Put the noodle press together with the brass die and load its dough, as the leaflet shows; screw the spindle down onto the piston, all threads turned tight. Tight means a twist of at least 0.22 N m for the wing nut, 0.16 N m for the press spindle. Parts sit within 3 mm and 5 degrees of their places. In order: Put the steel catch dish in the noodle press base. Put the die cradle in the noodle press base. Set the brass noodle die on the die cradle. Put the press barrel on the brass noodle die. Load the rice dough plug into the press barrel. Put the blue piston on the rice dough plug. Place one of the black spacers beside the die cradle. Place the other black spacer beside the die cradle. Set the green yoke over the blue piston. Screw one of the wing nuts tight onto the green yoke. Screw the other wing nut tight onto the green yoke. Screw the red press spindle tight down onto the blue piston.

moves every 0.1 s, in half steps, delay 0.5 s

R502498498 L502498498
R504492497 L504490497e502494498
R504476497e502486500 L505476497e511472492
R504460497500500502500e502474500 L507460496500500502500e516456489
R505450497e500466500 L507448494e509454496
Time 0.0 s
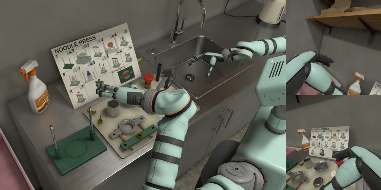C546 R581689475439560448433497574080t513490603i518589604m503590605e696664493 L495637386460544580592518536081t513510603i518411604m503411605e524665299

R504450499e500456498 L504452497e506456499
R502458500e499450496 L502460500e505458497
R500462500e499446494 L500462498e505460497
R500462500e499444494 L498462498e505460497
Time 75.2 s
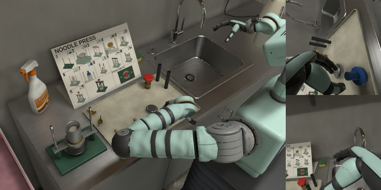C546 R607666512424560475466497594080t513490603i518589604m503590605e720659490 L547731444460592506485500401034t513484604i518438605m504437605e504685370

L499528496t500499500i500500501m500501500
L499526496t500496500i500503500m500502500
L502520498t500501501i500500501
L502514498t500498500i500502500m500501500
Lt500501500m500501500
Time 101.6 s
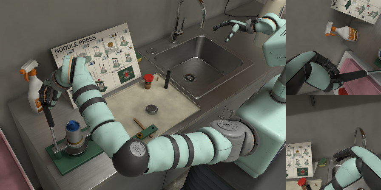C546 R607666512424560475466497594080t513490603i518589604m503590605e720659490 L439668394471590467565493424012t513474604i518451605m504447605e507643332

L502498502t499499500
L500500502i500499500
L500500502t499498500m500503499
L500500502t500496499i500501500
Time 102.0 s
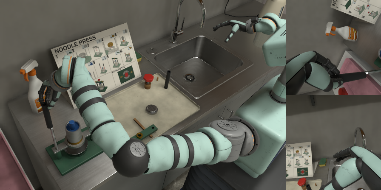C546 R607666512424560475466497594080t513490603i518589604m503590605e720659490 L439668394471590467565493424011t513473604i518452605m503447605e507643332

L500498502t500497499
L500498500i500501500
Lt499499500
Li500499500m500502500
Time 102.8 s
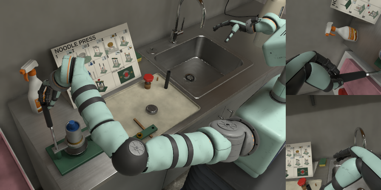C546 R607666512424560475466497594080t513490603i518589604m503590605e720659490 L439669395471590467565493424012t513474604i518452605m503447605e507643333

L508496500t500499500
L506496501
hold
L504496499
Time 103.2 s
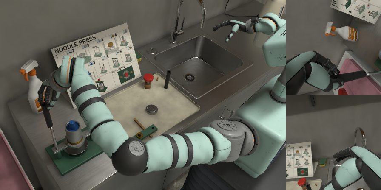C546 R607666512424560475466497594080t513490603i518589604m503590605e720659490 L439669395471590467565493424013t513475605i518451605m503447606e507643333

hold
Lm500501499
hold
hold
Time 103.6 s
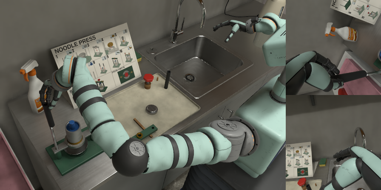C546 R607666512424560475466497594080t513490603i518589604m503590605e720659490 L440669395471590467565493424013t513475605i518451605m503448606e507643332

L502496498
hold
L502496498
hold
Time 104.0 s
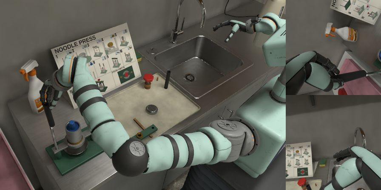C546 R607666512424560475466497594080t513490603i518589604m503590605e720659490 L440669395471590467565493424013t513475605i518451605m503448606e507643332

L501496496
hold
hold
hold
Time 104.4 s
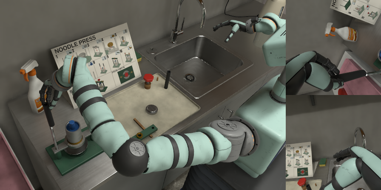C546 R607666512424560475466497594080t513490603i518589604m503590605e720659490 L440669395471590467565493424013t513475605i518451605m503447605e507643332

L502496498
hold
hold
hold
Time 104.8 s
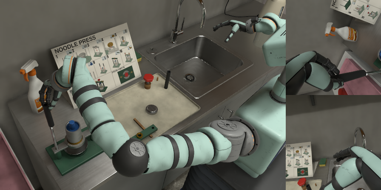C546 R607666512424560475466497594080t513490603i518589604m503590605e720659490 L440669395471590467565493424013t513475605i518451605m503447605e507643332

L503496495
hold
L503496495
L501496496
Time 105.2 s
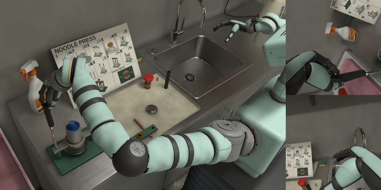C546 R607666512424560475466497594080t513490603i518589604m503590605e720659490 L440669395471590467565493424013t513475605i518451605m503447605e507643332

L501496496
L503496495
L503496495
hold
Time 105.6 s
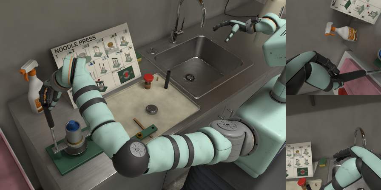C546 R607666512424560475466497594080t513490603i518589604m503590605e720659490 L440669394471590467565493424013t513475605i518451605m503447605e508643332

L502496498
hold
hold
hold
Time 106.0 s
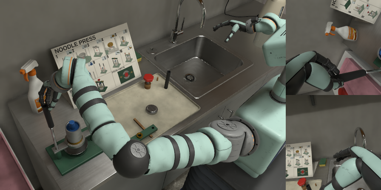C546 R607666512424560475466497594080t513490603i518589604m503590605e720659490 L440669393471590467565493424013t513475605i518451605m503447605e508643331

L500494500
L500492500
hold
L502496498
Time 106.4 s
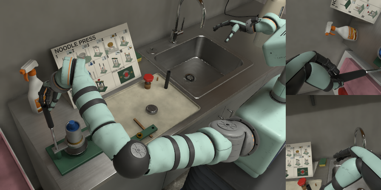C546 R607666512424560475466497594080t513490603i518589604m503590605e720659490 L439669393471590467565493424013t513475605i518451605m503447605e508643331

hold
hold
L502500500
L502504500
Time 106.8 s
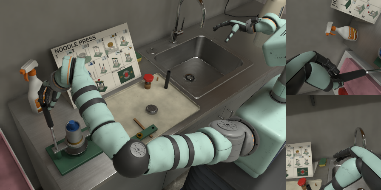C546 R607666512424560475466497594080t513490603i518589604m503590605e720659490 L439668393471590467565493424013t513475605i518451605m503447605e508643332

L502506500
L502506498
hold
hold
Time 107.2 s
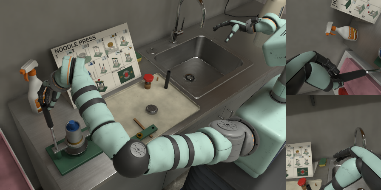C546 R607666512424560475466497594080t513490603i518589604m503590605e720659490 L439668393471590467565493424013t513475605i518451605m503447605e508643332

L504496499
hold
L502498502498500500500
L504500507492500502500
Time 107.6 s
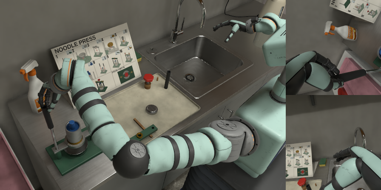C546 R607666512424560475466497594080t513490603i518589604m503590605e720659490 L439670393471590467565493424013t513475605i518451605m503447605e508643331

L507504513487500505500
L506510511491500504500
L505514503496500501500
L504508497
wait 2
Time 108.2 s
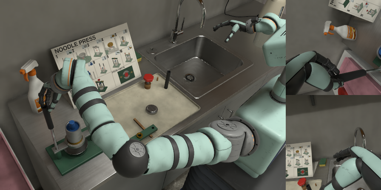C546 R607666512424560475466497594080t513490603i518589604m503590605e720659490 L439671394471589465565491424013t513475605i518451605m503447605e507644332

hold
L502514500
L502532502498500502500
L502554500
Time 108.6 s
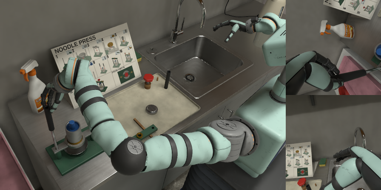C546 R607666512424560475466497594080t513490603i518589604m503590605e720659490 L440674395469587461565489425013t513475605i518451605m503447605e506644334

L502572498
L504580497
L504580499
L504568499t499499499
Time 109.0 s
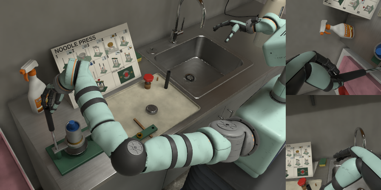C546 R607666512424560475466497594080t513490603i518589604m503590605e720659490 L440675395469587461565489425013t513475605i518451605m503447605e506645333

L502550500i500498500
L502534500
L502520498i500498500
L502508498
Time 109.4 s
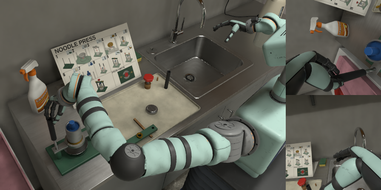C546 R607666512424560475466497594080t513490603i518589604m503590605e720659490 L440693395469586460565489425013t513474605i518451605m503447605e506650332

L502500498m501500500
hold
hold
Lt500504500i500496500m500496500
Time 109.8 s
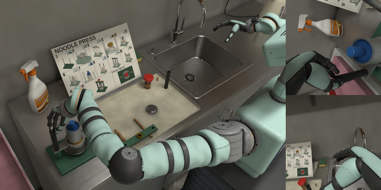C546 R607666512424560475466497594080t513490603i518589604m503590605e720659490 L440703396469586460565489425012t512474604i518449605m503448605e505653332

L502494498t500509500i500490500m500490500
Lt500509500i500490500m500489500
L502492500m500493500
L502474500m500498500
L504452501500502500500
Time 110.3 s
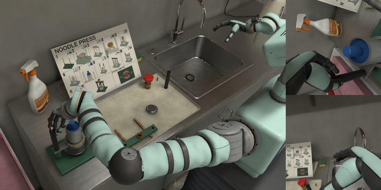C546 R607666512424560475466497594080t513490603i518589604m503590605e720659490 L440705395469586460565489425013t512474604i518448605m504447605e505653332

L512430508500504500500
L522416518502506500500
L537428531502512498500
L552452544502516498500
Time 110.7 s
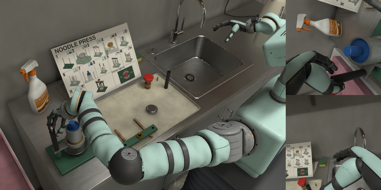C546 R607666512424560475466497594080t513490603i518589604m503590605e720659490 L440704395469586460565489425032t512482604i518439605m504437605e505653332

L565480558502520500500e497490513
L573500569502524498500e493498518
L576512572502526498500e490506522
L578520572504526497500e489508527
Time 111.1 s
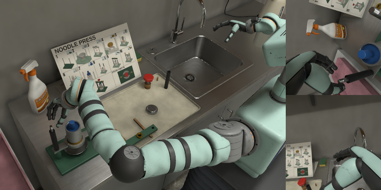C546 R607666512424560475466497594080t513490603i518589604m503590605e720659490 L443688399467587462562490422033t512483604i518438605m504437605e506648332

L578522572504526497500e488514529
L578520570504526497500e486518540
L576520570503524495500e486518542
L576520570503526495500t501501500i500499500
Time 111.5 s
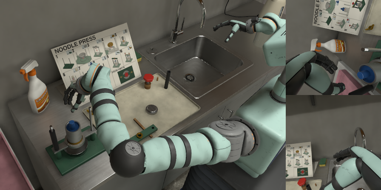C546 R607666512424560475466497594080t513490603i518589604m503590605e720659490 L458686413462587469548490413033t512483604i518438605m504437605e505648336

L576522570504526497500
L578520570504526497500
L578520570502526498500
L576520570504526497500
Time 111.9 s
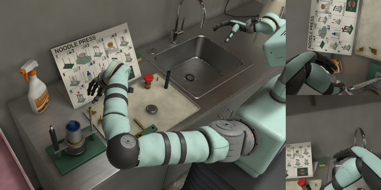C546 R607666512424560475466497594080t513490603i518589604m503590605e720659490 L473690427459588477532491406033t512483604i518438605m504437605e503650342

L576522570504526497500
L575522568504526497500m500499500
L575520568504524497500
L576520570504526499500
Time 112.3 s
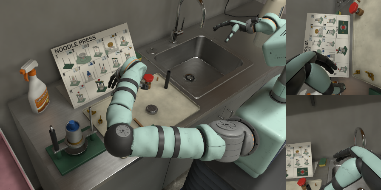C546 R607666512424560475466497594080t513490603i518589604m503590605e720659490 L490696444457589487512492401034t513484604i518437605m504437605e500655353

L576520570504526499500
L575520568505526497500
L575520568506526499500
L575520568506526499500t500501500
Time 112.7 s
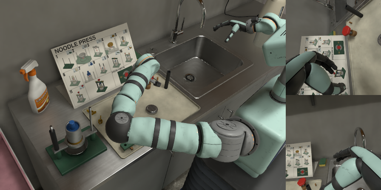C546 R607666512424560475466497594080t513490603i518589604m503590605e720659490 L507701460457590497492493401034t513484604i518437605m504437605e500660369

L573520569505526497500
L573520569505526497500
L571520567504526499500
L566518562502524500500
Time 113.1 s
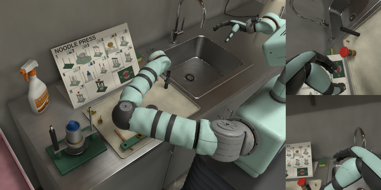C546 R607666512424560475466497594080t513490603i518589604m503590605e720659490 L527707479459591509471496405035t513484604i518437605m504437605e506668389

L553514548502518498500
L537508533502512498500
L523504522502508498500
L513502512502506500500
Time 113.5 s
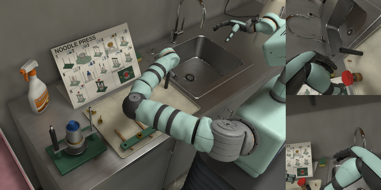C546 R607666512424560475466497594080t513490603i518589604m503590605e720659490 L542711493463591518454499411035t513484604i518437605m504437605e512672400

L507498505
hold
hold
hold
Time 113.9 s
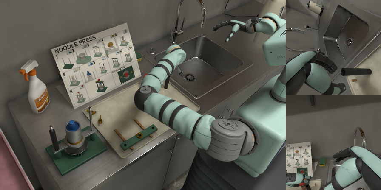C546 R607666512424560475466497594080t513490603i518589604m503590605e720659490 L554715505467592522442499418035t513485604i518437605m504437605e521675411

hold
hold
L497498495
hold
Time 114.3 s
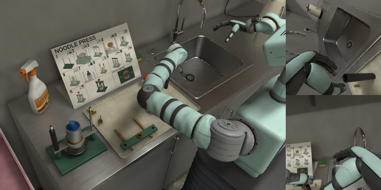C546 R607666512424560475466497594080t513490603i518589604m503590605e720659490 L556716507467591524440500420035t513485604i518437605m504437605e523675413

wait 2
L499514496t500498500i500501500m500501500
L502532498t500494500i500504500m500502500
L502536498t500499500i499500500m499500500
L500534498t500496500i500503500m500502500
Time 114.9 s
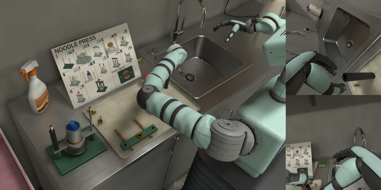C546 R607666512424560475466497594080t513490603i518589604m503590605e720659490 L556716507467591524440500420035t513485604i518437605m504437605e523676413

L500526498t500501500i500500501
L501516496t500497500i500502500
L501506496t500501500i500499500m500501500
Li500500499
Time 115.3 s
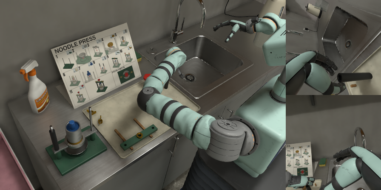C546 R607666512424560475466497594080t513490603i518589604m503590605e720659490 L556722507468592524440500420030t513481604i518439605m504438605e524679413

Li500499500
Lt500499500i500503500m500503500
Lt500497500i500504500m500505500
Li500504500
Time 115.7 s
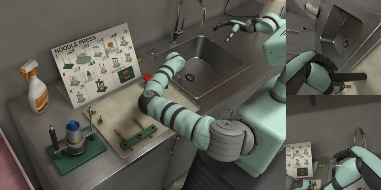C546 R607666512424560475466497594080t513490603i518589604m503590605e720659490 L556727507468592524440500420028t513480604i518440605m504439605e524682412

Lt500497500i500504500m500505500
Lt500497500i500504500m500505500
Li500504500
Lt500497500i500503500
Lt499497500
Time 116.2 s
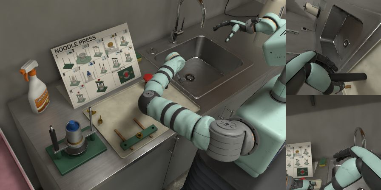C546 R607666512424560475466497594080t513490603i518589604m503590605e720659490 L556727507467591524440500420024t513479604i518443605m504443605e525682413

Lt499497500
Lt500498499i500502499m500502499
Lt501494499i500504499m500503499
Lt501491497i500506498m500505498
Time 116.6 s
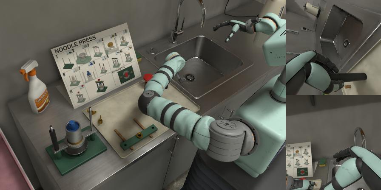C546 R607666512424560475466497594080t513490603i518589604m503590605e720659490 L556727507467591524440500420017t513477604i518447605m504448605e525682413

hold
Lt500495499i500503500m500504499
hold
Li499503499
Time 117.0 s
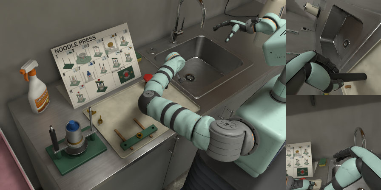C546 R607666512424560475466497594080t513490603i518589604m503590605e720659490 L556727507467591524440500420015t513476604i518449605m504448605e524682413

hold
L499494496t500495499i500501499
L499478496t500496499m500503499
L500458498
L501440496
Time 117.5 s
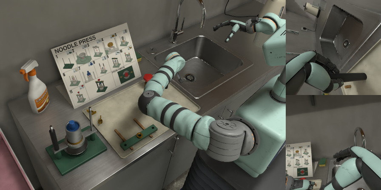C546 R607666512424560475466497594080t513490603i518589604m503590605e720659490 L556727507467591524440500420013t513475604i518450605m504449605e525682413

L499428494t500494499i500503500m500504499
L489440484500496498500t500493498
L476458472500492498500i499504499m500504498
L458464454500486498500t500493498m500505498
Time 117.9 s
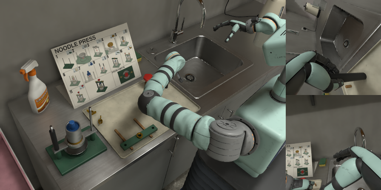C546 R607666512424560475466497594080t513490603i518589604m503590605e720659490 L556724507467591524440500420013t513475604i518450605m503449606e524679413

L444462438502478498500t499495499i499503499m501504498
L437462431500476498500t499496499i500502500
L434462430500476498500i500501500
L434462428500476498500t499496499m500503499
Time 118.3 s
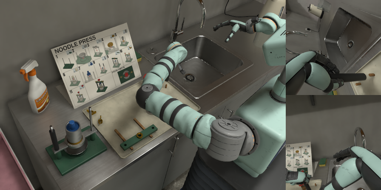C546 R607666512424560475466497594080t513490603i518589604m503590605e720659490 L554711505468592523442500419012t514475604i518450605m503449606e520672411

L434462428498474498500t499497499
L434462430498474498500i500500499
L432462430500476498500t499498500
L432462428499476496500
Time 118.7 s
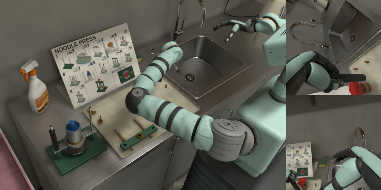C546 R607666512424560474466497594080t513490603i518589604m503590605e720659490 L543704494466592519453501412013t513475604i517451605m504449605e512669401

L434462426497474496500t500494499i500502500
L434462428498474498500t500492498i500503500
L432460430500476498500t500493498
L432460428500474498500t500495499i500502500
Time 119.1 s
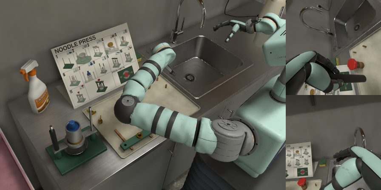C546 R607666512424560475466497594080t513490603i518589604m503590605e720659490 L528696479464592513471502404013t513476604i517450605m503449606e504662386

L434462428498474498500t499497499i500501500
L434462430498476498500
L432462430500476498500t499498499m500503499
L432462430500474498500i500500499m500502499
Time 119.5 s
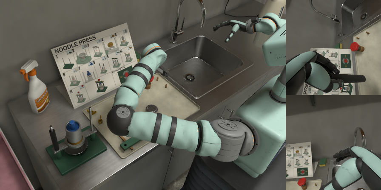C546 R607666512424560475466497594080t513490603i518589604m503590605e720659490 L512687461464593505492502400013t513475605i518451605m503449606e500654365

L434460428500474498500t500498500
L436460429500476498500
L436462429498476498500t500495499i500501500m500503499
L438464435500476498500t500493498i500503500
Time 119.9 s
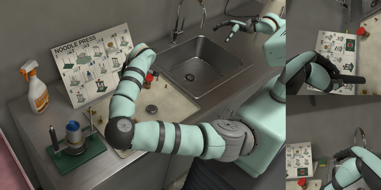C546 R607666512424560475466497594080t513490603i518589604m503590605e720659490 L498680447465594499508502400013t513476604i518451605m503449606e501650353

L445468442500478500500i500502500
L460482455498484500500t500496499
L475498470500490500500t499497500
L489508484t499498500i500501500
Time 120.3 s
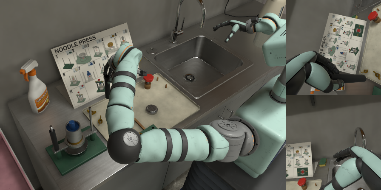C546 R607666512424560475466497594080t513490603i518589604m503590605e720659490 L483672432468595493527502404014t513476605i518450604m503449606e504645340

L497512495
L502506500t499498499i499500500m500502499
L504500499
hold
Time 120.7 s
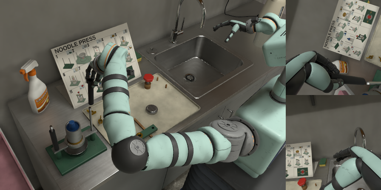C546 R607666512424560475466497594080t513490603i518589604m503590605e720659490 L470667419471595487543501410013t513475604i518451605m503449606e507642333

Lt500498500
Li501500500
hold
L502496500
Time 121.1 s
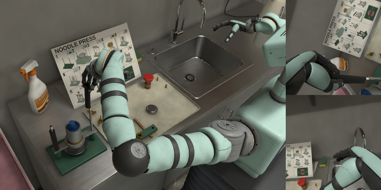C546 R607666512424560475466497594080t513490603i518589604m503590605e720659490 L469669418471595487544501410014t513476605i518451605m503449606e507643332

hold
hold
L504498501
L506500501
